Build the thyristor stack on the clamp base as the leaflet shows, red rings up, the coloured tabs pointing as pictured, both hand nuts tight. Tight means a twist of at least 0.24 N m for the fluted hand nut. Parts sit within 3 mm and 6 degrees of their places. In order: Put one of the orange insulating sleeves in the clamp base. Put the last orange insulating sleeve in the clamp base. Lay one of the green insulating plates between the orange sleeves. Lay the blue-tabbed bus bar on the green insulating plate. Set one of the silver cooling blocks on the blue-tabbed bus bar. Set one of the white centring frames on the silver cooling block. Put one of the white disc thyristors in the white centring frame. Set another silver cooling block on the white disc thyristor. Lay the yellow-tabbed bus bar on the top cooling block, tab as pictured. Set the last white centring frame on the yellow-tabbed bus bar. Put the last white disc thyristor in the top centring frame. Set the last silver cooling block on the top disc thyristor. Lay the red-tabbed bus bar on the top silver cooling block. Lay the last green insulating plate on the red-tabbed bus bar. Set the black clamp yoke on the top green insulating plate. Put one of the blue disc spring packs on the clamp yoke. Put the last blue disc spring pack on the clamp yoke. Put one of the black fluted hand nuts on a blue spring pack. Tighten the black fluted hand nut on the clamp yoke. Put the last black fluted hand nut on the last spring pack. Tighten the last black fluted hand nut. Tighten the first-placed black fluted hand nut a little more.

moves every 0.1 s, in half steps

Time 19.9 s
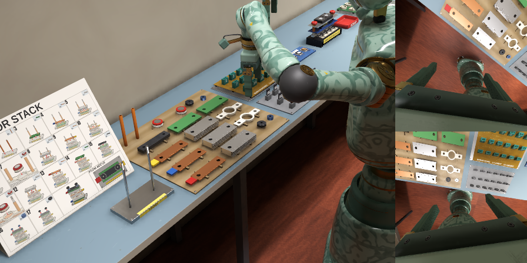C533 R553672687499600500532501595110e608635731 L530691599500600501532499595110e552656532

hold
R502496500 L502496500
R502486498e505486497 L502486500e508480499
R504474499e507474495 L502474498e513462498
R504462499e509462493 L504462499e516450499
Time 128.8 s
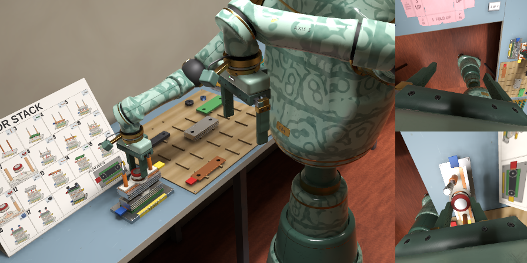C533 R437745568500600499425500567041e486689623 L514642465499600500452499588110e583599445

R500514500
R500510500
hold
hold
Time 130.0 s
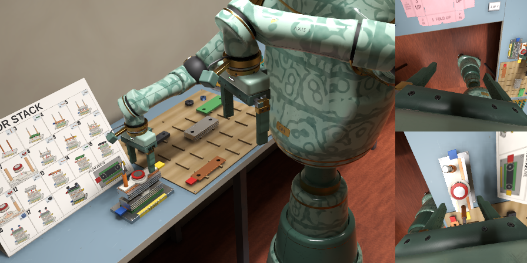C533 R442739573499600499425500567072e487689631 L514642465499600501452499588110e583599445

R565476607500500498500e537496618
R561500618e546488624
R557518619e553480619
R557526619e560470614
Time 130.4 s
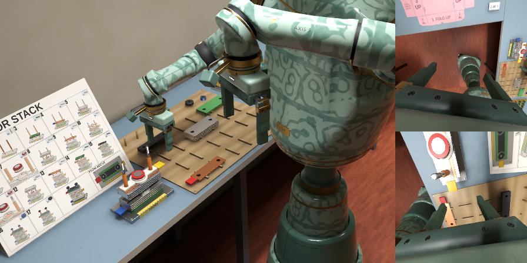C533 R454738597499600499425500567072e497687656 L514642465499600501452499588110e583599445

R557528619e563460608
R555530619e564450598
R553534619e564442588
R553536617500500498500e564438578
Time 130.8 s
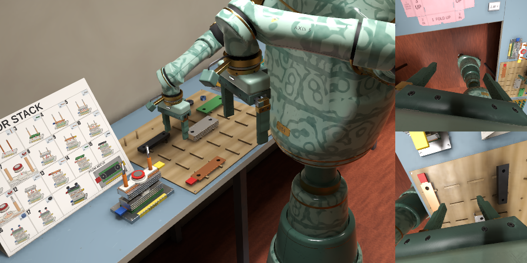C533 R466745622499600499426500567072e511677678 L514642465499600501452499588110e583599445

R553540617e564442566
R553542615e568452552
R555544617502498498500e576466540
R555546617e583480526
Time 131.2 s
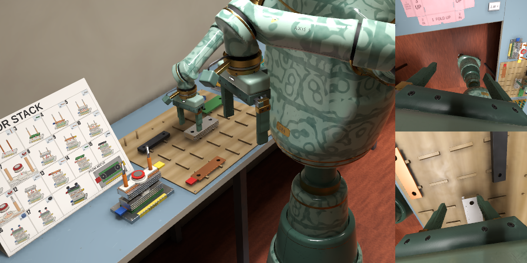C533 R477753646500600499425500566072e526667690 L514642465499600501452499588110e583599445

R549542606
R539532580
R524520547
R511508520
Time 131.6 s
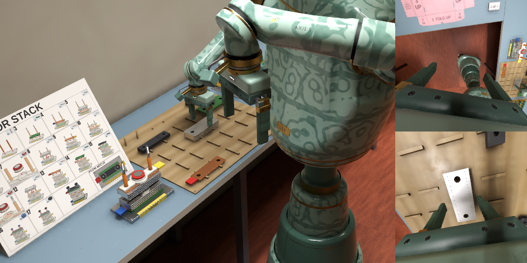C533 R485760663500600499425500566072e538665692 L514642465499600500452499588110e583599445

hold
R500500500
hold
R500510500
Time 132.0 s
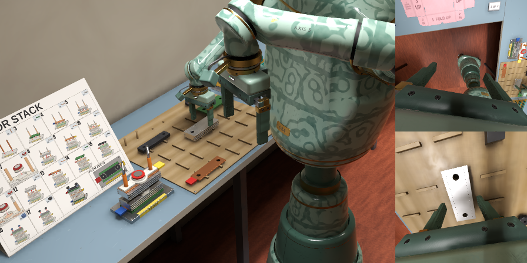C533 R485761664500600500425500566072e538665692 L514642465499600500452499588110e583599445

R500526500500502500500
R500534502500502500497
R498528502
R500518500
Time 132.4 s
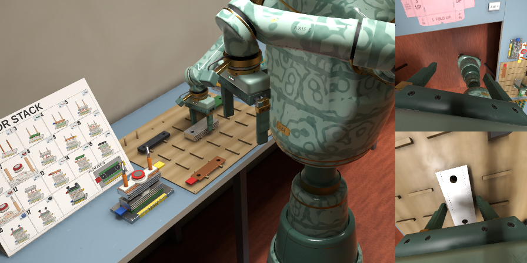C533 R485767664500600500426500567069e537669690 L514642465499600500452499588110e583599445

hold
R500500500500500500460
R500498500500500500460
R500500500500500500490
R500500500500500500490
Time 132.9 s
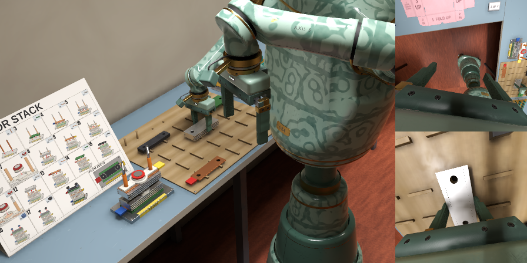C533 R485768664500600500425500567056e537670690 L514642465499600500452499588110e583599445

R494482487500500500490
R482452462
R468428436
R458418412
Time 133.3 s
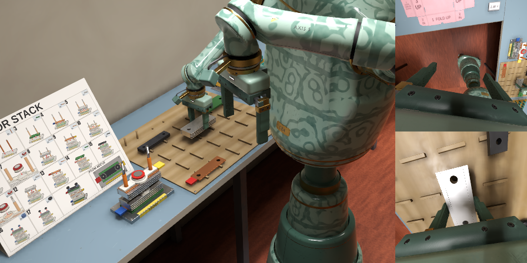C533 R482760657500600500426500567056e533666691 L514642465499600500452499588110e583599445

R451418398e423490489
R447420395
R449422396
R449420396
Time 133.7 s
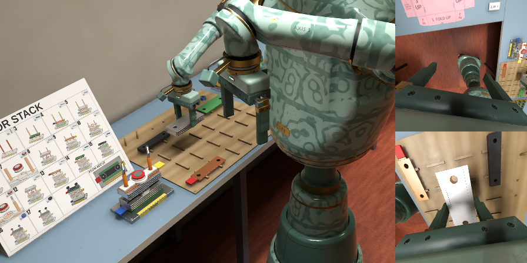C533 R471743636500600500425500567056e515664687 L514642465499600500452499588110e583599445

R449420396500500502500
R449422398
R449424396
R448424392
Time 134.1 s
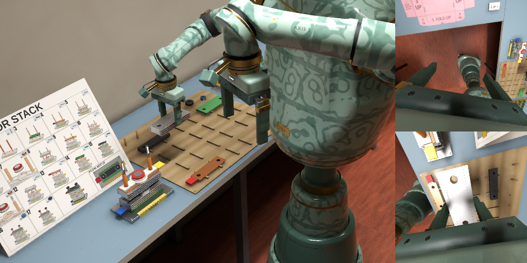C533 R460727614500600500425500567056e499671675 L514642465499600500452499588110e583599445

R446438389
R441454384e432532387
R439476380
R440498376
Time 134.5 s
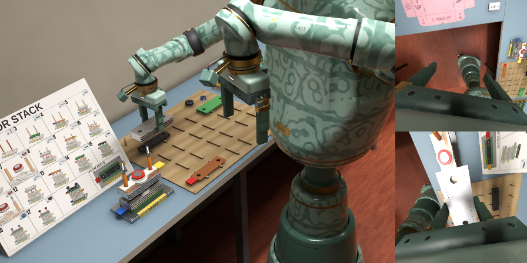C533 R448718590501600500425501566056e484677651 L514642465499600500452499588110e583599445

R444512387
R452514400497500504500
R468510429
R485504469
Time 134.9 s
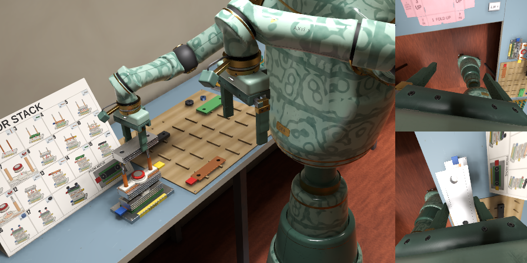C533 R439721570501600500425500566056e478679628 L513642465499600500452499588110e583599445

R497498495
hold
hold
hold
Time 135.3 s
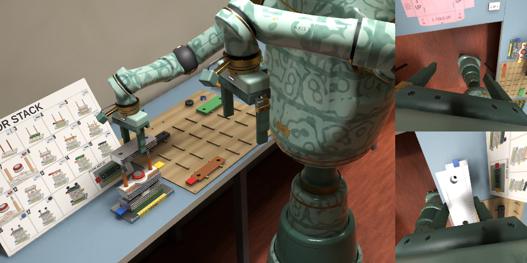C533 R438721568500600499425500566056e478680628 L514642465499600500452499588110e583599445

R500522500e512516492
R500546500500500498500e518526487
R502556500
R502554500
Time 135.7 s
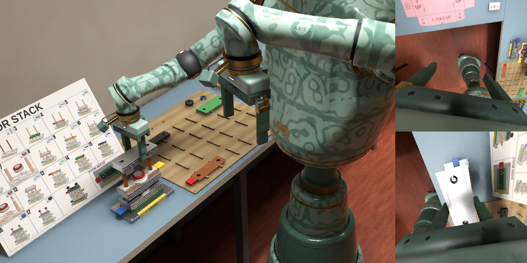C533 R438730568501600500425501566056e481684625 L514642465499600500452499588110e583599445

R502554502
R502550500
R500540500
R500526500
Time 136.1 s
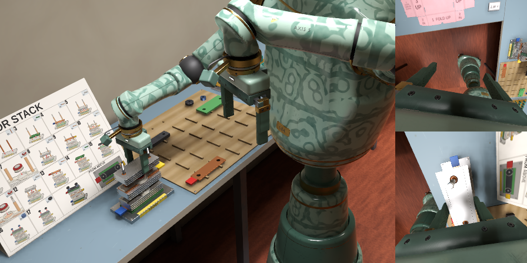C533 R437741568501600500425501566056e484687624 L514642465499600500452499588110e583599445

R502512500
R502502500
hold
hold
